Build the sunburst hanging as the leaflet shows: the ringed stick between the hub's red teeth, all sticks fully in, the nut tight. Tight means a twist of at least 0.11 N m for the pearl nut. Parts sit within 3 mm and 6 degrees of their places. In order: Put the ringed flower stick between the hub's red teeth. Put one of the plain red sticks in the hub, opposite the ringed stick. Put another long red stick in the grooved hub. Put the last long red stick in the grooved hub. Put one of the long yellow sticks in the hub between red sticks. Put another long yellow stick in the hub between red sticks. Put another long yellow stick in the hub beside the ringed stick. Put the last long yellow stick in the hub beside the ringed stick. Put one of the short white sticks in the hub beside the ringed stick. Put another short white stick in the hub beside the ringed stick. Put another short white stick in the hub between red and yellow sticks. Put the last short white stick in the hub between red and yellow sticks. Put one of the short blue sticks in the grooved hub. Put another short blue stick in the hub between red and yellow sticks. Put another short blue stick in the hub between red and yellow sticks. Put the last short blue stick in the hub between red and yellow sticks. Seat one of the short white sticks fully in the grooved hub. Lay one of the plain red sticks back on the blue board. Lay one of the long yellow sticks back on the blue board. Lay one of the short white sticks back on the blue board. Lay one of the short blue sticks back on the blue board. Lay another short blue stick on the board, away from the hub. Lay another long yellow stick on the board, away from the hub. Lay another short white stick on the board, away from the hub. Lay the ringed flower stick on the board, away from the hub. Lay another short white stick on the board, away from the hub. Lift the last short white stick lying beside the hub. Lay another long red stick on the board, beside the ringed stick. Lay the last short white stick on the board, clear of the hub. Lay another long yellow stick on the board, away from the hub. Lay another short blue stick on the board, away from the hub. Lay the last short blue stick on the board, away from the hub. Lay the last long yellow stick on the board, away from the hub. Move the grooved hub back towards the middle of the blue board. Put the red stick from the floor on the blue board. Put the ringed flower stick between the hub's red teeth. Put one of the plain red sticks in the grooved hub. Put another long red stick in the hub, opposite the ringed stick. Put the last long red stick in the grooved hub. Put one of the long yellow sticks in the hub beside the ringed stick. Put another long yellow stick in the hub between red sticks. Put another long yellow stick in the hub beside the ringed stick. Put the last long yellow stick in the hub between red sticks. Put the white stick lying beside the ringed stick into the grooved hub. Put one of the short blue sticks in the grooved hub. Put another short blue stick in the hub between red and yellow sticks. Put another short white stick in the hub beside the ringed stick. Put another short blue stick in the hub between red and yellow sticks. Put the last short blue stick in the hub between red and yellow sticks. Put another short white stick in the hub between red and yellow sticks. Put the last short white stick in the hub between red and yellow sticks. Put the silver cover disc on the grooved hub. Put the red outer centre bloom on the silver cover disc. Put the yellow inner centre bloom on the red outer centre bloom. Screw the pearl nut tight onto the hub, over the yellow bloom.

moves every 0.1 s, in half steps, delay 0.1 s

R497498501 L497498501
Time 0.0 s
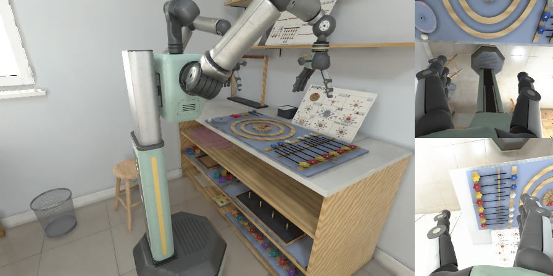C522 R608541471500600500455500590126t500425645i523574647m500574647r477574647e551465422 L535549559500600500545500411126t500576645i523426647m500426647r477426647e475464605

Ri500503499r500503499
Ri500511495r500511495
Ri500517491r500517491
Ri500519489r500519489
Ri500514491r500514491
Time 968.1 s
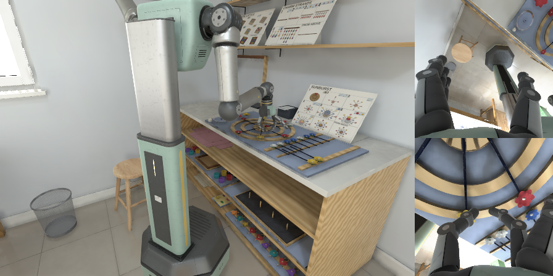C522 R589610539512599500599488497018t500481645i523602629m500517647r477602629e519562476 L445498640500600500585500447126t500576645i523426647m500426647r477426647e377424610

R540498375500462500500
R539498371498462501500
R539500373497460499500
R542504374499460498500
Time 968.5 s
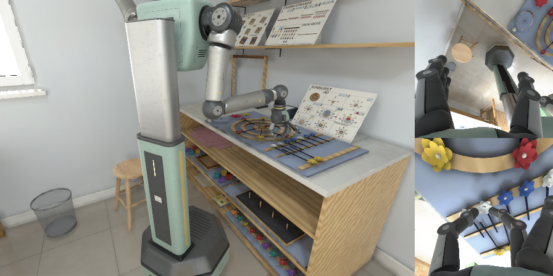C522 R598609511511599503596489526018t500481645i523602629m500517647r477602629e505562486 L445498640500600500585500447126t500576645i523426647m500426647r477426647e377424610

R539512380500464500500
R531516397498468501500
R527516420497474499500
R520512450499484498500
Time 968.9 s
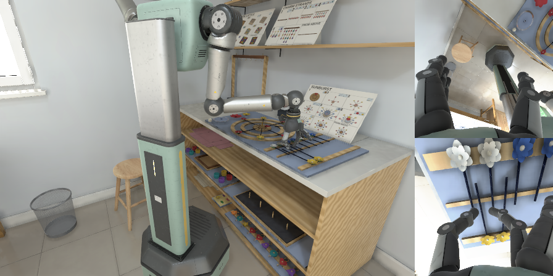C522 R605612489510599505587489548018t500481645i523602629m500517647r477602629e510563499 L445498640500600500585500447126t500576645i523426647m500426647r477426647e377424610

R509508473
hold
R501500497
R500500500500498500500
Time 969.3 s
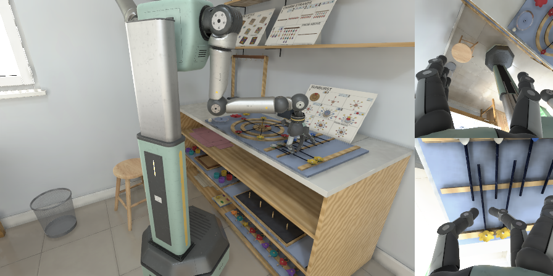C522 R606614486510599505585489551018t500481645i523602629m500517647r477602629e512563500 L445498640500600500585500447126t500576645i523426647m500426647r477426647e377424610

hold
R499500498500500500500
R501504497t500502500m500498500
R501516497t500505500m500495500
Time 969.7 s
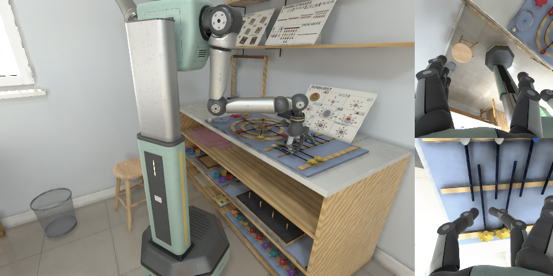C522 R606615485510599505585489551016t500482645i523602629m500516647r477602629e512563500 L445498640500600500585500447126t500576645i523426647m500426647r477426647e377424610

R501526497
R499526498t500505500m500495500
R499520498t500505500m500495500
Rt500505500m500495500
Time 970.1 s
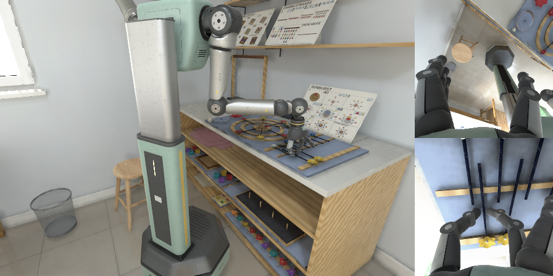C522 R606619485510599505585489551006t500487645i523602629m500511647r477602629e512563500 L445498640500600500585500447126t500576645i523426647m500426647r477426647e377424610

Rt500505500m500495500
Rt500505500m500495500
Rt500502499i500499501m500495498r500499501
Rt500504498i500495504m500490495r500496503
Rt500505497i500494505m500489494r500494505
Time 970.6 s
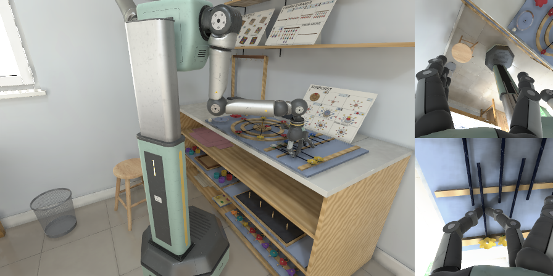C522 R606619485510599505585489551001t500489645i523602630m500508647r477602629e512563500 L445498640500600500585500447126t500576645i523426647m500426647r477426647e377424610

Rt500507497i500494505m500489495r500494505
Ri500494505r500494505
Ri500494505r500494505
Ri500493505r500493504
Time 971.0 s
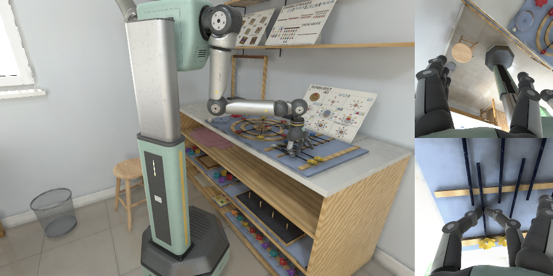C522 R606619485510599505585489551000t500489645i523594636m500507646r477594636e512563500 L445498640500600500585500447126t500576645i523426647m500426647r477426647e377424610

R500500500i500493504r500493504
R500492500i500495503r500493504
R502480499i500494503r500493504
R500462500i500493504r500494504
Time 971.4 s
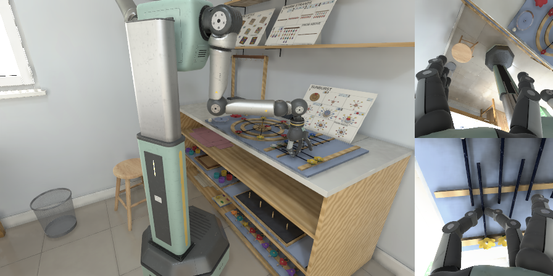C522 R606618486510599505585489551000t500489645i523588640m500507647r477587640e512563500 L445498640500600500585500447126t500576645i523426647m500426647r477426647e377424610

R500454504500498500500r500493503
R501466520500494500500i500495503r500494503
R504480540500490500500
R507488564500486500500
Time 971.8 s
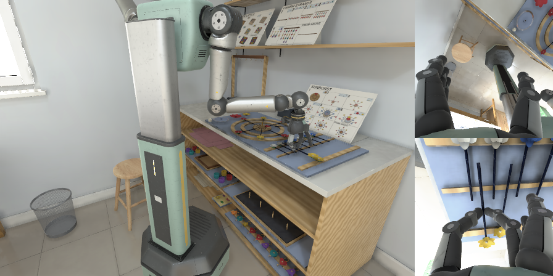C522 R607611489510599506583489554000t500489645i523581644m500507647r477579644e512563499 L445498640500600500585500447126t500576645i523426647m500426647r477426647e377424610

R510492587501480502500
R511496606501474502500
R512498619502472499500
R512500622502472499500
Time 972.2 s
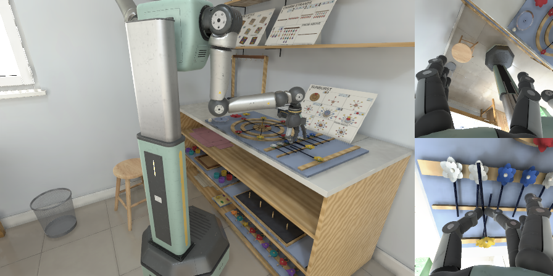C522 R609609513508599507572489569000t500489645i523580645m500507647r477578645e515564497 L445498640500600500585500447126t500576645i523426647m500426647r477426647e377424610

R511500624503470501500
R511500624503470501500
R513500625502470499500
R512500623502470499500
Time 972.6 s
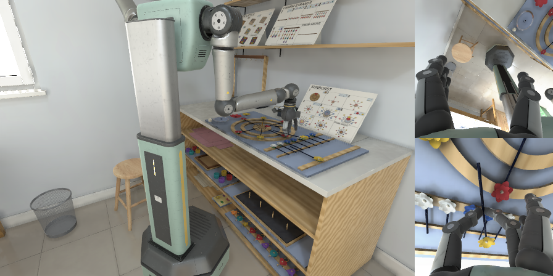C522 R611609537507599508557489582000t500490645i523580645m500507647r477578645e525563500 L445498640500600500585500447126t500576645i523426647m500426647r477426647e377424610

R512502623503470501500
R510506618503472501500
R509510607502474499500
R508512588502480499500
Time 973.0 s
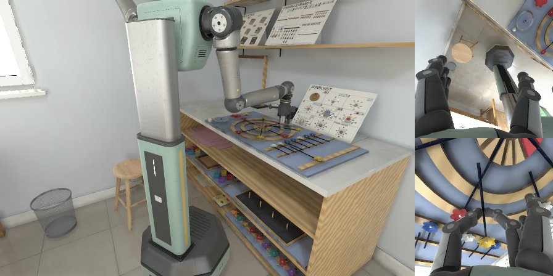C522 R614611564504599510537490592000t500490645i523580645m500507647r477578645e536560510 L445498640500600500585500447126t500576645i523426647m500426647r477426647e377424610

R506514562500486500500
R503512537502490499500
R500506518503494501500
hold
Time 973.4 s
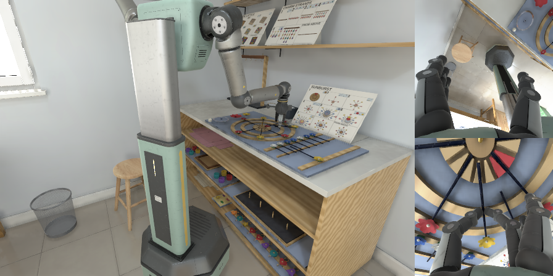C522 R615614577504599510528490596000t500490645i523580645m500507647r477578645e541558515 L445498640500600500585500447126t500576645i523426647m500426647r477426647e377424610

R500500500
hold
hold
R498508501
